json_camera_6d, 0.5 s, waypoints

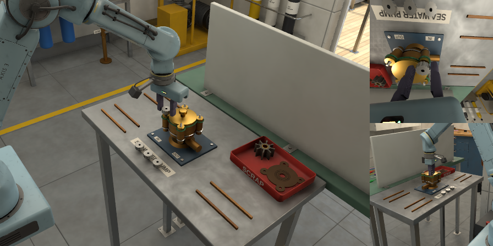R -66 -47 1053, -4 80 60, -81 -38 44, 34. Base. Camera 717, 4 -80 -60
{"arm": {"position": [-0.066, -0.047, 1.053], "rotation": [-0.581, 0.471, -0.663, -0.813, -0.379, 0.442], "gripper": 0.034}, "base": [0.000, 0.000, 0.000]}

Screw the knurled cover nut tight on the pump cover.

{"arm": {"position": [-0.068, -0.037, 1.040], "rotation": [0.412, 0.562, -0.717, -0.910, 0.218, -0.352], "gripper": 0.034}, "base": [0.000, 0.000, 0.000]}
